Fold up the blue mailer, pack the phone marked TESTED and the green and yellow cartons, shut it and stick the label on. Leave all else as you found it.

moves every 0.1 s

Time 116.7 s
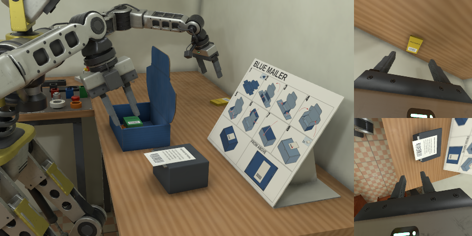C521 R473585462535594505586466538039e411556406 L541605640537591521446503584088e451551643

L535535523504505498503
L524524516503504498500
L512512508
L505503502
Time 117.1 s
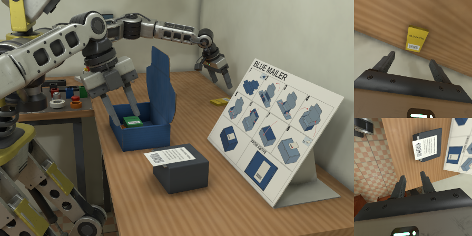C521 R474585462535594505586466538039e411556406 L552616647539589522451500587091e459557637

hold
hold
hold
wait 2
L499522500500500500497
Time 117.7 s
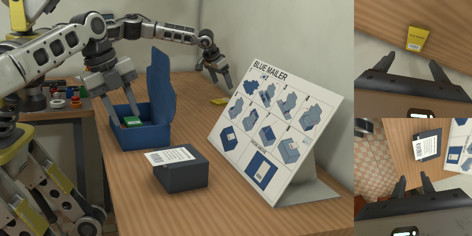C521 R474585462535594505586466538039e411556406 L552616647540589522451500587091e459557637

L498543500
L498546501
L499533501
L500518500
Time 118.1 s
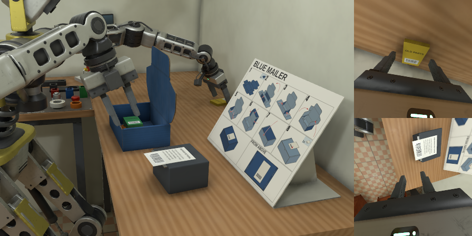C521 R474585462535594506586466538039e411556406 L552632647539589522451500587088e460565636

hold
hold
L499499500500500500497
hold
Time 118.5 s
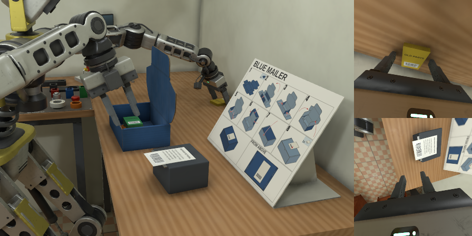C521 R474585462535594506586466538039e411556406 L552634647540589522451500587085e460565635

L500500500500500500497
hold
L500500500500500500497
hold
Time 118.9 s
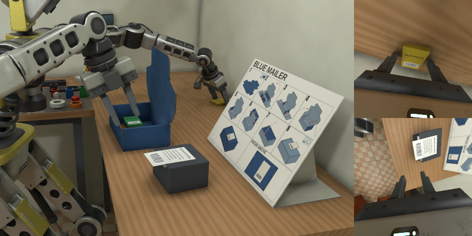C521 R474585462535594505586466538039e411556406 L552634647540589522451500587079e460565635

L500500500500500500497
hold
L500500500500500500497
hold
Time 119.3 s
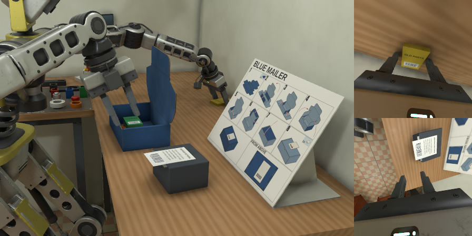C521 R474585462535594505586466538039e411556406 L552634647540589522451500587073e460565635

L500500500500500500497
hold
L500500500500500500497
hold
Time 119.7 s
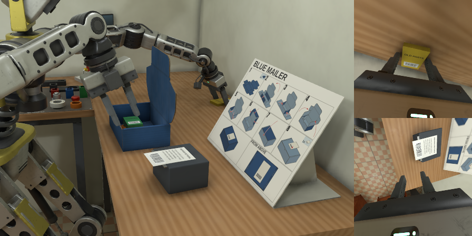C521 R474585462535594505586466538039e411556406 L552634647540589522451500587067e460565635

L500500500500500500497
hold
L500500500500500500497
hold
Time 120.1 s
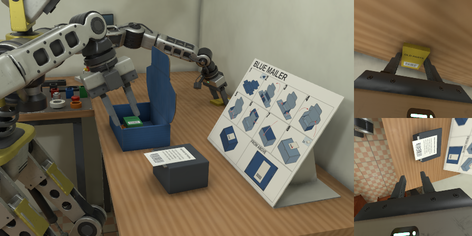C521 R474585462535594505586466538039e411556406 L552634647540589522451500587061e460565635

L500500500500500500497
hold
L500500500500500500497
hold
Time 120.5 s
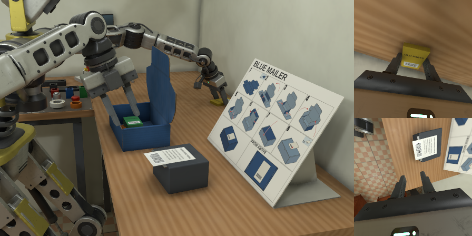C521 R474585462535594505586466538039e411556406 L552634647540589522451500587056e460565635

L500500500500500500497
hold
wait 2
L500481500e499487501
L500461500
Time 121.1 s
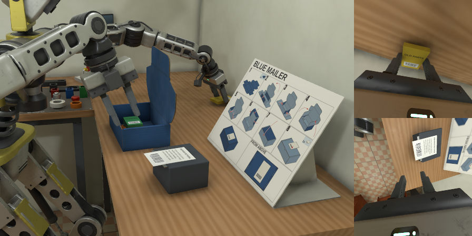C521 R474585462534594505586466538039e411556406 L552629647540589522451500587055e460563636

L500451500
L500457500
L500473500
hold
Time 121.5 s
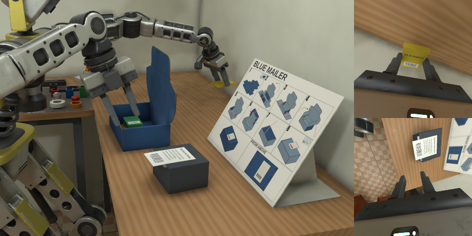C521 R473585462535594506586466538039e411556406 L551614647540589522451500587055e458556637

hold
hold
hold
B500500501
B494500510
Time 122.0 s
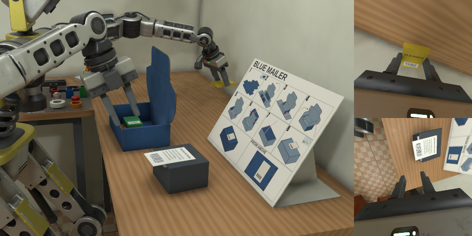C521 R474585462534594506586466538039e411556406 L551614647540589522450500587055e458556637

B483500526
R499499501 L498499502 B471499544
L497498503 B463498557
R500500501 B458497564
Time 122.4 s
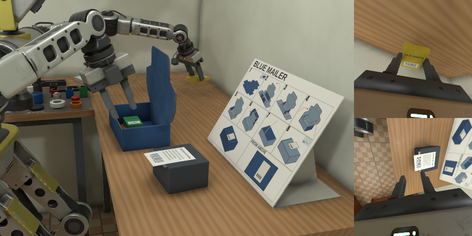C521 R470585475533594510580466550039e416556410 L521614670536589528439500579055e435556645

B458498564
L500500500 B462498558
B470499546
B481499530
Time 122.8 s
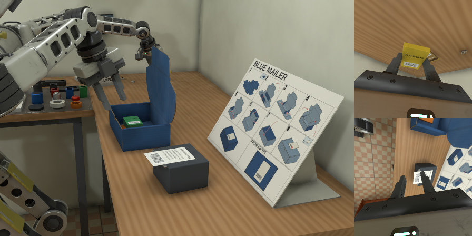C521 R463585490531594515571466562039e420556417 L482614690532589533427500569055e398556653

R501500499 L502500498
R501500499 L503500498
hold
L500500500
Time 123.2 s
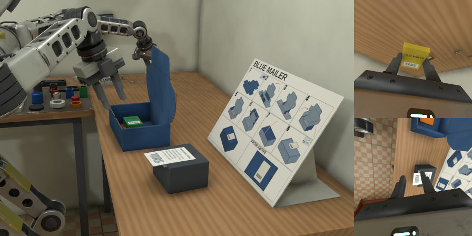C521 R463585490531594516571466562039e421556418 L481614690531589533427500568055e395556653

R499500500
hold
hold
hold
L494496477500502500500
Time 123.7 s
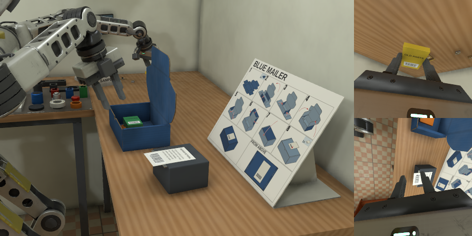C521 R463585490531594516570466562039e421556418 L481614690531589533427500568055e395556653

L487492454500503500500
L483489442500504500500
L482490441499505501500
L481491440499506501500
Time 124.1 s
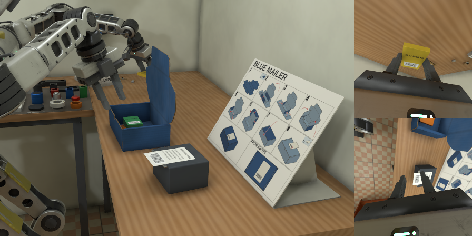C521 R463585490531594516571466562039e421556418 L473610665533589531432500573055e385551657

L481492439500507500500
L481492439500507500500e494491500
L481492439499507501500
L480494438499507501500
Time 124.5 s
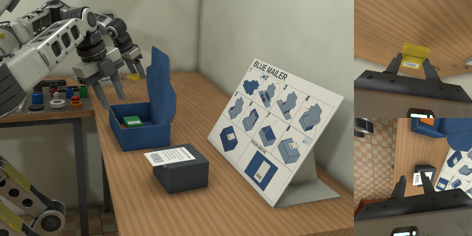C521 R463585490531594516571466562039e421556418 L465606639536589527439500580055e381548657

L480496438500507501500
L481498438500507501500
L483499438499507500500e519486488
L489500437499507500500e528485482
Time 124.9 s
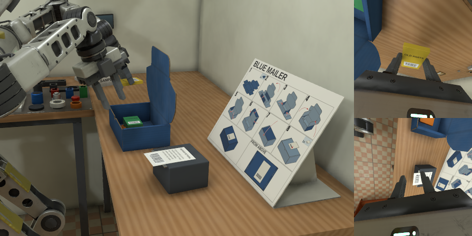C521 R463585490531594516570466562039e421556418 L457605613539589523448500585055e387544654

L497500437500507500500e537485475
L507502437500507501500
L516503439500507500500
L520504439499507500500
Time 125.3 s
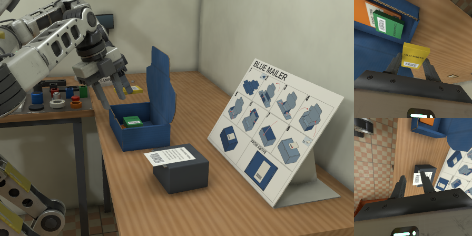C521 R463585490531594516571466562039e421556418 L461606587541589520457500590055e405539640

L521503440499506500500
L522504440500506500500
L522505440500506500500e531501450
L521505443500506499500
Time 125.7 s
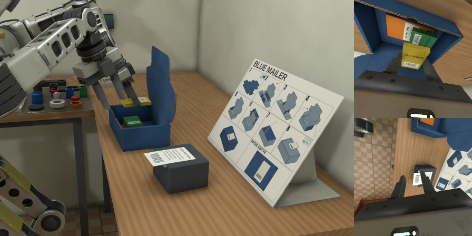C521 R463585490531594516571466562039e421556418 L470608561542589516464500593055e420540619

L519504449500505499500
L514503464500504499500
L508501480
L503500493
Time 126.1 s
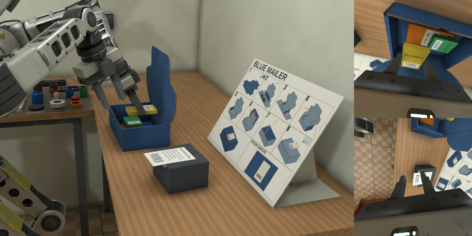C521 R463585490531594516570466562039e421556418 L474609547543589515468499595055e426542605

hold
hold
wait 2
L501499501
hold
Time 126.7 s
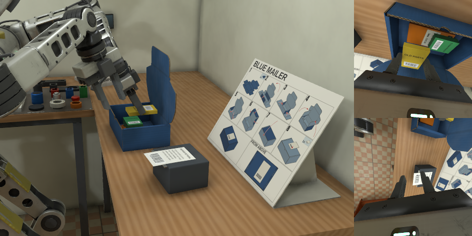C521 R463585490531594516570466562039e421556418 L474609547543589515469500595055e426542605

hold
hold
L500518500
L500535500
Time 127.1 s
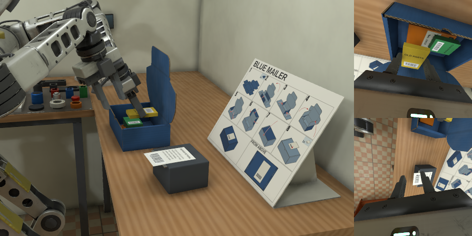C521 R463585490531594516570466562039e421556418 L474614547543589515469500595055e427543605

L500542500
L500537501499501500500
L499529501
L500521500500500500500
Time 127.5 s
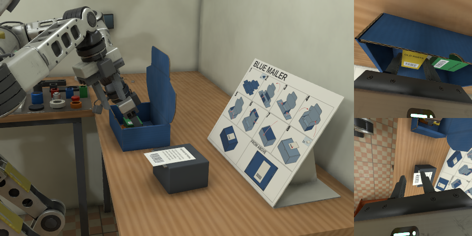C521 R463585490531594516570466562039e421556418 L474629548543589514469500595055e429552604

L500511499
hold
hold
L500500501500500500513
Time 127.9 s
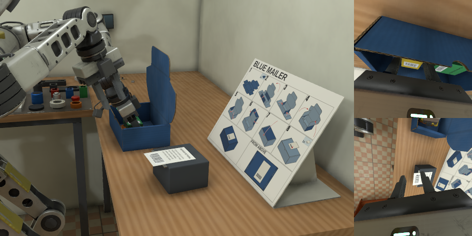C521 R463585490531594516570466562039e421556418 L474630547543589514469500595055e429553603

hold
L500500500
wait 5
L500500499
hold
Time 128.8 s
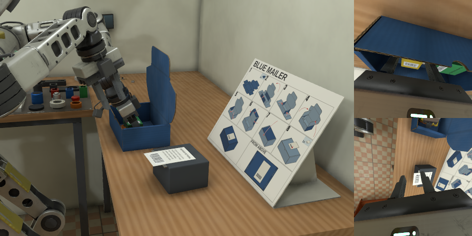C521 R463585490531594516570466562039e421556418 L474630547543589514469500595068e429553603

hold
hold
L500474500
L499448502499499500497
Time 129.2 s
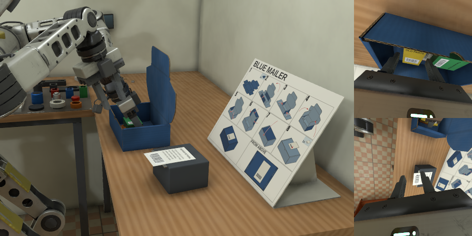C521 R463585490531594516571466562039e421556418 L475623547543589514469500595068e429551603

L495440511495493501500
L491449522490486501497
L486463536483478501500
L481476547478472502497
